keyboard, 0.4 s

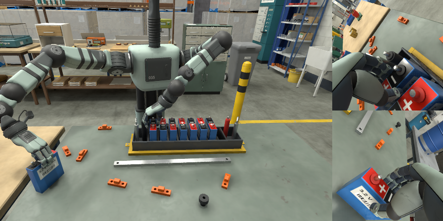R -416 466 497, 1 100 0, 95 -1 -32, 39, tips 12 14 104, 18 65 106, 4 65 105, -11 66 102. L -50 459 725, 1 100 -1, 100 -1 4, 24, tips 13 -22 104, 19 -58 105, 4 -58 105, -10 -58 102. Base. Camera 572, 1 47 88, 100 -2 0

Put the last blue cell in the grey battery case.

R> d2 w1 L> x15
